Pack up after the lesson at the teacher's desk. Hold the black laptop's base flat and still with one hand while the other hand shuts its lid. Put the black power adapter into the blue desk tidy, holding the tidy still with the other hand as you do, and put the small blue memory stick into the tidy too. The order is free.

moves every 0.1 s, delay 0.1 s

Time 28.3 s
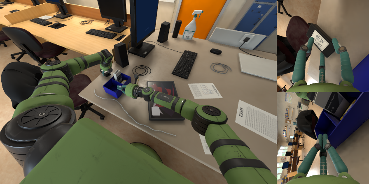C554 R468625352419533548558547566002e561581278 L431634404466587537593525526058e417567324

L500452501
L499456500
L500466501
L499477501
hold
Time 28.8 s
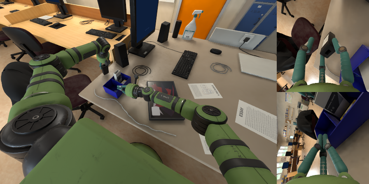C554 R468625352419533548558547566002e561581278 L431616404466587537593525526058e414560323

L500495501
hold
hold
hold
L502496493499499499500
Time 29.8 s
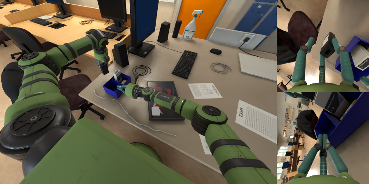C554 R468625352419533548558547566002e561581278 L434607393471591530593519532057e410557321

L521470430488485487500
L520479433488486488500
L516494445490488490500
L512507460492491493500
L507521477
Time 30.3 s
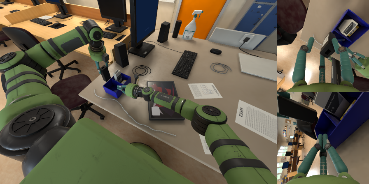C554 R468625352419533548558547566002e561582279 L442598368482597513588510546057e402553314

L504531489
L501538497
L500541499499500499500
L499539500
L500535500
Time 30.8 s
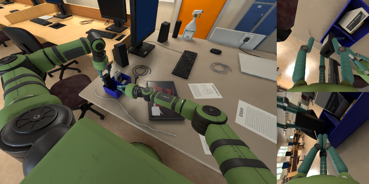C554 R468625352419533548558547566002e561581278 L444609364484598509587510549057e400555312

L499528501
L500521501
L500513501
L500508501
hold
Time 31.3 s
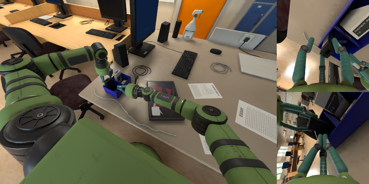C554 R468625352419533548558547566002e561581278 L444620363484598509587509549057e400557312

L500503501500500500515
hold
hold
hold
hold
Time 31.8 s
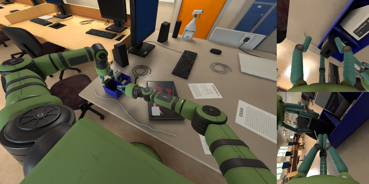C554 R468625352419533548558547566002e561582278 L444621364484598509587509549072e400557312

hold
R500503500 L500496501
R501498500 L500489500
R504489498 L500476500
R510478495 L501463499
R520466489 L503451498
R530461482 L504444497
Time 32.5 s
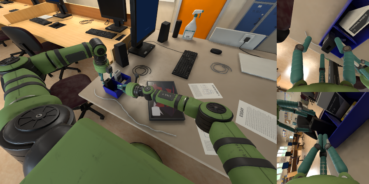C554 R469621350419534548559547566002e563578279 L444613363485598509587509549072e400556311

R537459479 L504448498
R538462477499500500520 L504457498
R532469480 L502472498
R524477485500500500540 L501484499
R514487491500499500540
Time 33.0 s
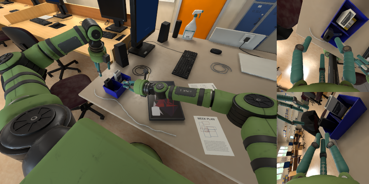C554 R482606343420534549559547565025e581563278 L445595362485598509587509549072e401553313

R506494496500499500523
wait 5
L500500500
L500500499
hold
hold
